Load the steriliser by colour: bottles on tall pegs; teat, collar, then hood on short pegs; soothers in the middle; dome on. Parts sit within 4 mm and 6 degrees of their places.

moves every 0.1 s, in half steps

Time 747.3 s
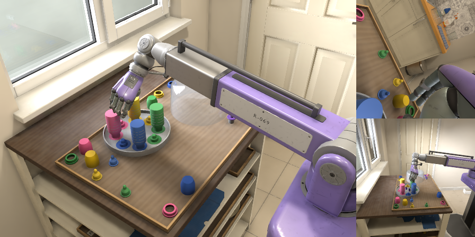C538 R453667478469594514463502407022t515528622i521565623m504566622r487568620l473569608e494620481

R449538452486480465500m500501500
R451556453488480466500
R455578454489482468500
R465592464492486473500
R477592475494490483500
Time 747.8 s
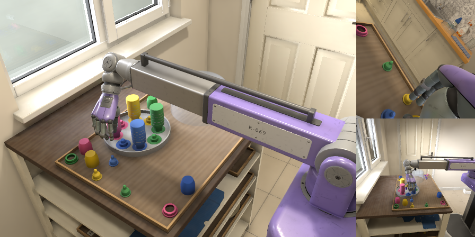C538 R442683466496600501478501402024t515528622i521567623m504567622r487568620l473569608e467632479

R488580486497494492500
R497560494
R501538499
hold
hold
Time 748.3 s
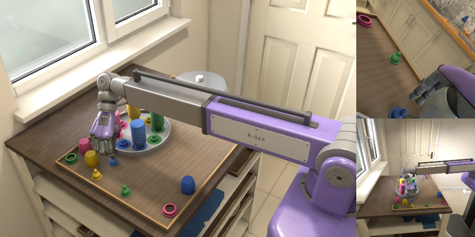C538 R440697465500600500481500402024t515528622i521567623m504567622r487568620l473569608e463645478

R503496500500500500500
hold
R503500500
R503508500
R503516500
R503522500
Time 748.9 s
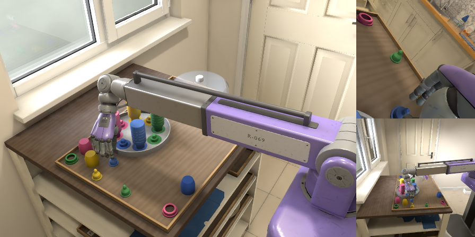C538 R441699465500600500481500402024t515528622i521567623m504567622r487568620l473569608e463646478

R501522499
R501520499
R503516500
R503510500
R503506500
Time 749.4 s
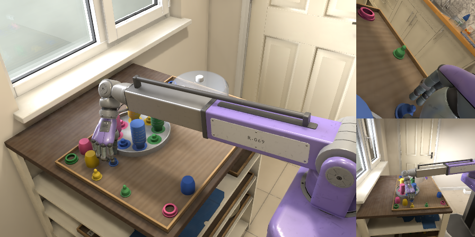C538 R440704464500600500481500402024t515528622i521567623m504567622r487568620l473569608e463650478

hold
R503500500
Rt500502500i500497500m500500501r500497500l500498500
Rt500506500i500494500m500496501r500494500l500495500
Ri500494499m500496500
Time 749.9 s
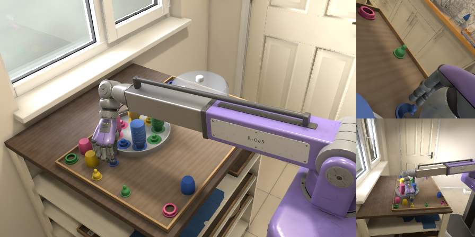C538 R441704464500600500481500402018t515531622i521564623m504565623r487564620l473566608e463651478

Rt500505500i500494499m500494500r500494500l500495500
Rt500505500m500494500r500494500l500495500
Rm500495500l500495500
Rt499504500i500498500m500495500
Rt500503499m500499500
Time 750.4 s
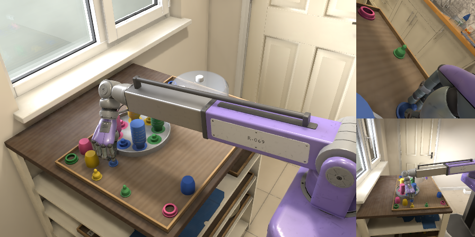C538 R441704464500600500481500402006t515537622i521559622m504558623r487557620l473560608e463651478

Rt500507497i500496499m500498499r500496500l500496500
Rt501511495i500494498m500497498l499495499
Rt501509496m500496498r500496500
R503496500t501509496i499494498m500495498
R503494500t501508497l500499500
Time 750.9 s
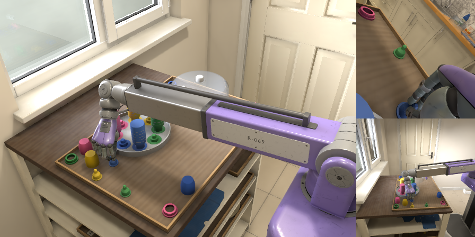C538 R441704464500600500481500402002t516540621i521557621m504558623r487553620l472555607e463651478

R503486500
R503476500
R501460501
R504444507500502500500
R511428527501506501500
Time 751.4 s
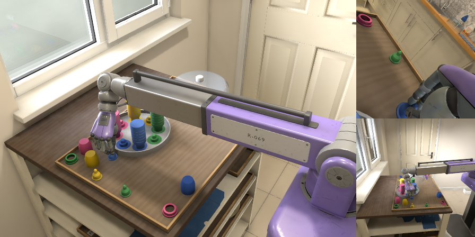C538 R441696465500600500480500402002t515540621i521557621m504557623r487553620l472554607e463645479

R518416548502510504500
R523416563502514504500
R523420569502516504500
R523428566503516503500
R521438559503514503500
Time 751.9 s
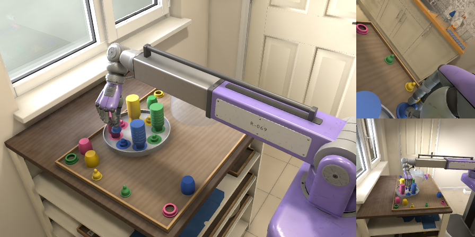C538 R445677480497600502469501405002t515540621i521557621m504557623r487553620l472554607e471628490

R517454546503510503500
R512466534503508503500
R507482518
hold
hold
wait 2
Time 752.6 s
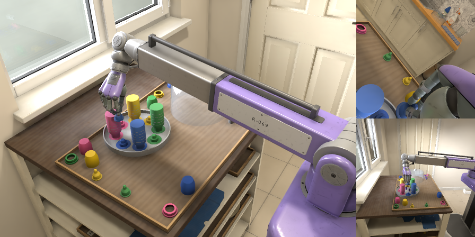C538 R447671486496600504464502407002t515540621i521557621m504557623r487553620l472554607e475622495

R503514500499498501500t500508497
R503530500496498502500
R504550501493498502500
R504562501493496502500
R504570501494496503500
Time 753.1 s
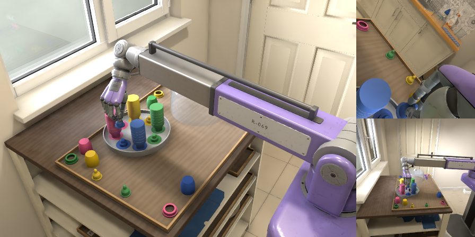C538 R447680486495600500466498406002t515540621i521557621m504557623r487553620l472554607e475631497

R504570501494496503500
R504560501494496503500
R504548501494498503500
R504536501
R503526500
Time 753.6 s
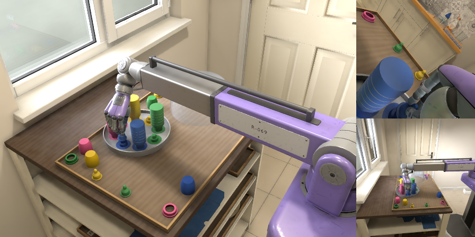C538 R447695487493600495468493405002t515540621i521557621m504557623r487553620l472554607e475644499

R503520500
R501516499
R503510500
R503506500t500506498i500496499
Rt500502500i500499500m500499500
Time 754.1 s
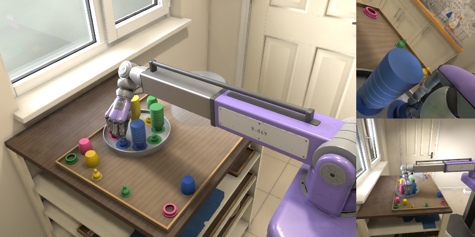C538 R447699487493600495468493405002t515540621i521557621m504557623r487553620l472554607e475648499

Rt500499500i500501500m500501500
Ri500501500r500501500l500501500
Rt500499500i500501500m500501500r500502500l500502500
Rt500499500i500502500m500501500
Rt500497500i500506501m500503500r500504500l500504501
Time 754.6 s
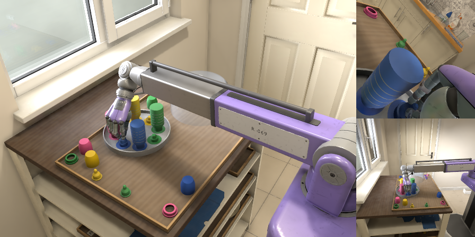C538 R448699487493600495468493405006t515538621i521559622m503559623r487554620l472556607e475648499

Rt500492500i500510501m500507500r500507500l500507501
R501498499i500508500r500507500
Ri500505500r500507499l501506500
Ri500501500m501501500r500506500l500505500
Rt500499501l500505500
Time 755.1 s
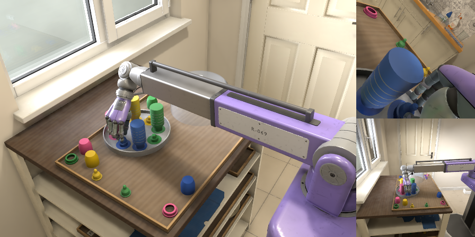C538 R447699487493600495468493405022t515530621i521568623m504566623r487564619l473565608e475648499

R503496500i500498500l499504500
R503484500i500498500r500501500l499504500
R503468500t500498500i500499500m500501500r500502500l499504500
R504444501
R509424503
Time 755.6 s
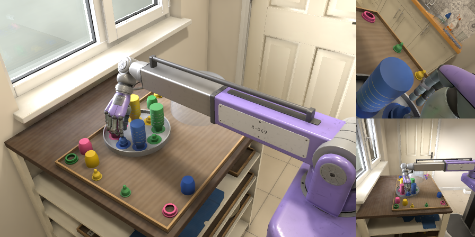C538 R448692487493600495468493405023t515528622i521567623m504567623r487567620l472571608e475643499

R526406508500506500500l500501500
R546398516500512500500
R568404524503522503500
R583418532506528506500
R596434536507534507500
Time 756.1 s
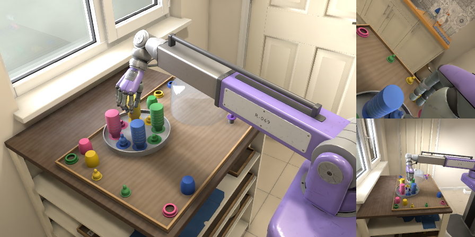C538 R461670492490599500454495411024t515528622i521567623m504567623r487567620l472571608e490624500

R603446537507538507500
R608458540509538505500
R611468540507538504500
R614474543506536503500
R613482541503534503500
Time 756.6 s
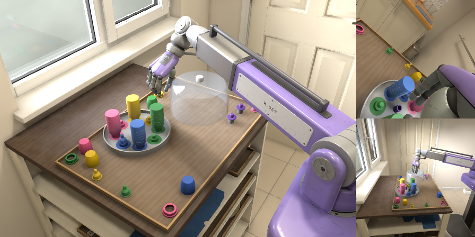C538 R488661503487599509429497430024t515528622i521567623m504567623r487567620l472571608e522615499

R611488543503532500500
R611492543503532500500
R613496544501532499500
R613502544500532497500
R613506544500532497500
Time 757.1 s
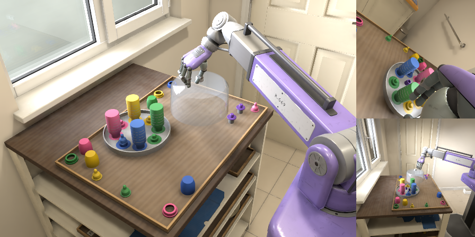C538 R515660513490599513412497452024t515528622i521567623m504567623r487567620l472571608e550615500

R611510546500530497500
R613516544497528497500
R610520544496528496500
R608524543496528496500
R607528544496526496500
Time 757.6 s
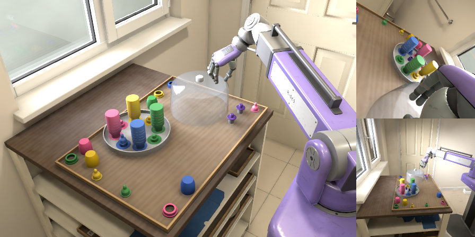C538 R542665524494599512403497475024t515528622i521567623m504567623r487567620l472571608e573618504

R607536544494524494500
R606540543493522496500
R601548542491520495500
R599556542490520496500
R590566539487516496500
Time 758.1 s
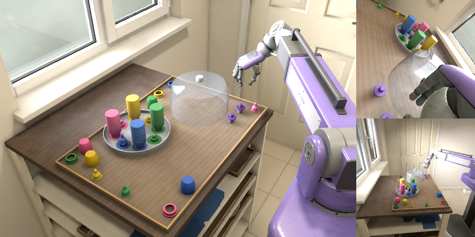C538 R568677535498600504400499493024t515528622i521567623m504567623r487567620l472571608e594626512

R581574534489514497500
R564580525491512497500
R544578517497510497500
R524564509
R511548503501504499500
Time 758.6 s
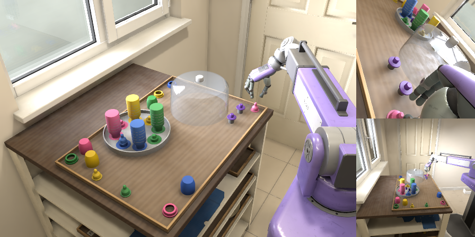C538 R580695540500600499400500501024t515528622i521567623m504567623r487567620l472571608e605642518

R503526500
hold
hold
hold
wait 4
R499508499
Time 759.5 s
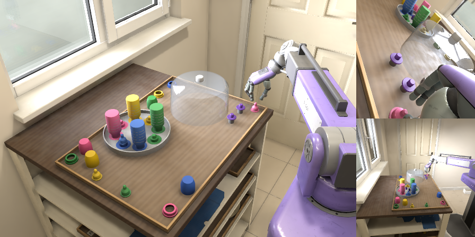C538 R580697540500600500400500502024t515528622i521567623m504567623r487567620l472571608e606644518

R500518497
R500524497
R500524497
R499520499
R500516500
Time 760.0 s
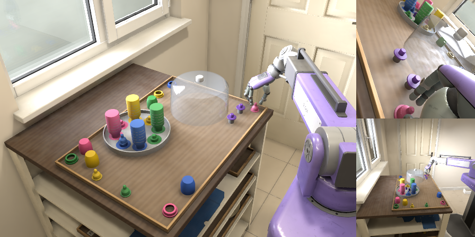C538 R580703539500600500400500502024t515528622i521567623m504567623r487567620l472571608e606649518

R500512500
R500508500
hold
hold
Rt500504500i500498500m500496500r500496500l501501500
Rt500505500i500496500m500495500r500494500l501499500
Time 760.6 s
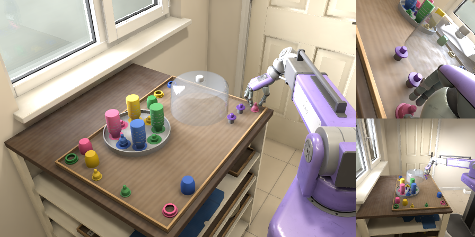C538 R580704539500600500400500502021t515529622i521566623m504565623r487566620l472572608e606651518

Rt500505500m500495500r500494500
Rt500505500i500496500m500495500r500494500l500499500
Rt500504500i500495499m500495500r500495500
Rt500504500i500495499m500496500
Rt500504500i500496499m500497500l500505500
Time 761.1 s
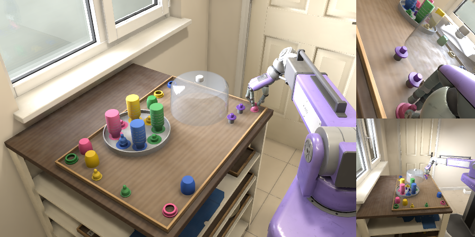C538 R580704539500600500400500502007t515536622i521559622m504558623r487558620l473571608e606650518

Ri500499500
Rt500499500
Rl500501500
Rt500501499i500501500r500499500
Rt501507498i500499500m500498499r500496500
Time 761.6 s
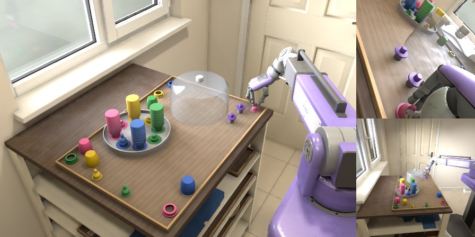C538 R580704539500600500400500502007t515536622i521559622m504557623r487557620l473575608e606650518

Ri500498500r500495500
Rm500497499
hold
Rt500505498i500497499m500496498
R500492497t500506498
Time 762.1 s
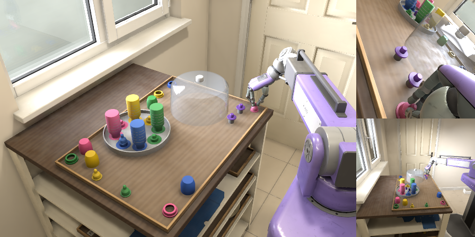C538 R580704539500600500400500502003t516539622i521558622m504556623r487552620l472575608e606650518

R500482497
R499464499t499507498
R500444500
R493420499i499497500
R483400495501502501500i499496499
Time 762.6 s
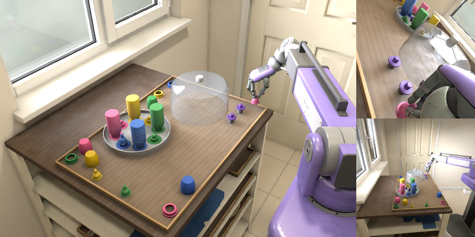C538 R579691539500600500400500502003t515540622i521558622m504557623r487552620l472575608e605642518

R463390492504504501500m500495498
R443392487508508500500t500507497
R422406483510510501500t500508497i500496499
R408422481509508503500t500510496i500495499m501495498
R398438480504506504500
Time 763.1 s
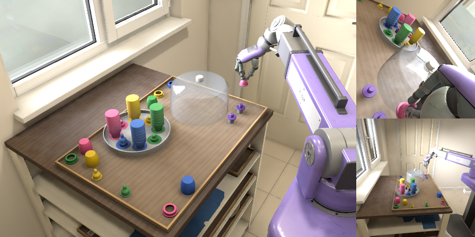C538 R562668536499600506400499508002t515540622i521558622m504556623r487552620l472575608e594622510

R391450478503504503500
R385460479500502503500t499507497i500496499m500496499
R381470477496500502500t499504498i500498499m500497499
R379478479492498500500t499504499
R379486479490496499500t499503499i500499500
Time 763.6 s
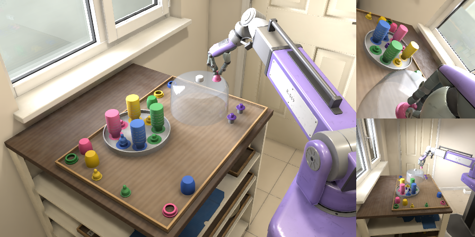C538 R534660531500600503400499509003t515539622i521557622m504556623r487552620l472575608e571614506

R379490479492498500500t499503499m501498499
R379494479494500500500t499502499i499500500
R378498477499502501500
R378504477499504501500t500502499i500501500
R379506476500504503500t500504499i500499500m500497499
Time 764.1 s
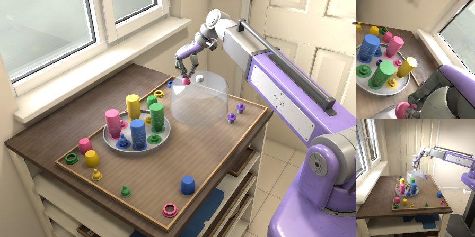C538 R504660526500600499400501510004t515538622i521558622m504557623r487552620l472575608e545613505

R381508477500504503500t500506498i500498499m500496498
R379512476501504501500t500507497i500497499
R381514477501504501500t500506498
R381516477501504501500t500510497i500495499m500495498
R382518479500504503500t500510496
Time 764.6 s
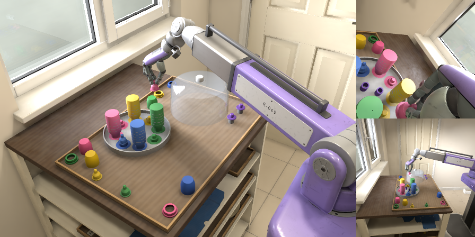C538 R474663520500600500401500513002t515540622i521558622m504557623r487552620l472575608e519616500

R385522479500504503500
R385524479501504501500t500508497
R389522480501504501500t500506498i499497499m501496499
R401522482t500504499i499498500m501497499
R420520485499502501500t500503499i500499500
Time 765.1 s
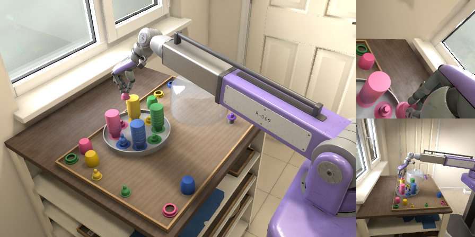C538 R447669515500600500401500515003t515539622i521557622m504557623r487552620l472575608e495620497

R443518490t500502499i501500500m500498499
R464510494501502501500t500502499
R486504497501502501500t500501499i500501500
hold
hold
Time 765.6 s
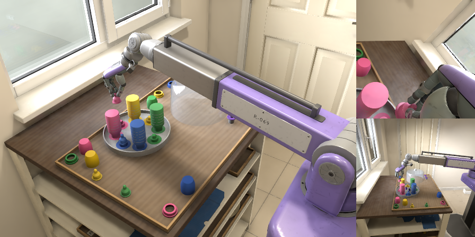C538 R441672514500600500401500516004t515538622i521558622m504557623r487552620l472575608e487623496

Rt500504499i499498500m500497499
Rt500506498i499497499m501496498
Rt500507498
R504496501i500497499
R506496500
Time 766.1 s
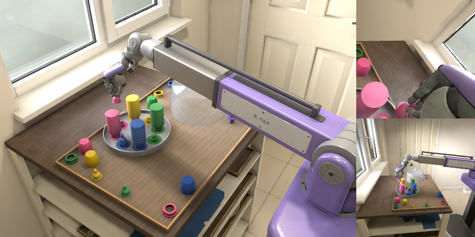C538 R441671514500600500401500516003t515539622i521558622m504556623r487552620l472575608e487623496

Rt500507498
hold
hold
R503514500501500501500
R503530500
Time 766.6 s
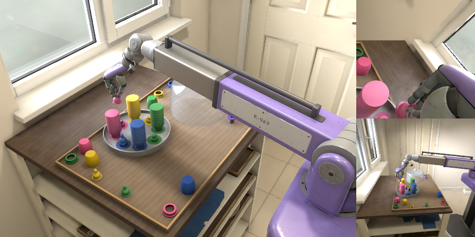C538 R441673514500600500401499516003t515539622i521558622m504557623r487552620l472575608e487623496

R503550500504500501500
R503558500506500500500
R501568499507500501500
R501568499507500501500
R503562500
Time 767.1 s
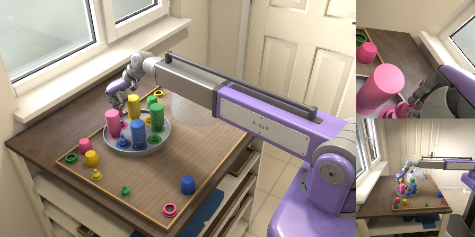C538 R441689515499600505401498516003t515539622i521558622m504557623r487552620l472575608e488637494

R503548500504500501500
R503536500
R503526500
R503520500
R503516500
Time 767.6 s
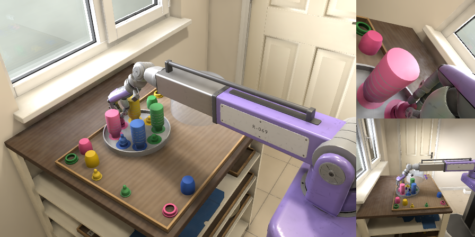C538 R441697515499600506401498516003t515539622i521558622m504557623r487552620l472575608e488645493

R501510499
R501506499t499505498
Rt500502500i500499500m500499500
Rt500499500i500501500m500501500
Rr500501500l500501500
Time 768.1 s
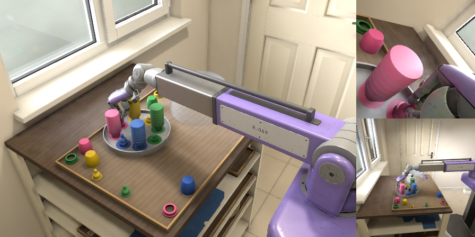C538 R441698515498600506401497516005t515538622i521559622m504558623r487552620l472575608e488646493

R503500500t500499500i500501500m500501500r500502500l500502500
Rt500499500i500502500m500501500
Rt500497500i500504500m500504500r500504500l500504499
Rt500491500i500509501m500509500r500507500l500504499
Rt500493500r500509500
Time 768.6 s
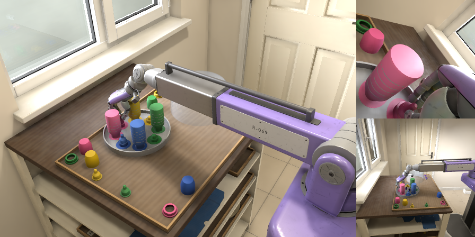C538 R441699515499600506401498516017t515533622i521565622m504564623r488558620l472579607e488647493

Ri500506501m500504500
R503496500i500502500r500506500l500499500
R503484500
R503470500i500499500l500498500
R501448499i500498500l500498500
